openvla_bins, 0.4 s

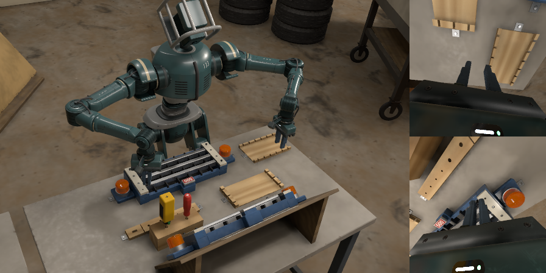R -225 174 1661, -6 79 61, -100 -4 -6, 8. L 334 29 1898, -6 79 61, -43 -58 70, 30. Base. Camera 1296, 7 -79 -61

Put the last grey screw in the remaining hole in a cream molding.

117 131 143 128 128 128 0 128 128 128 128 128 128 70 128 128 128
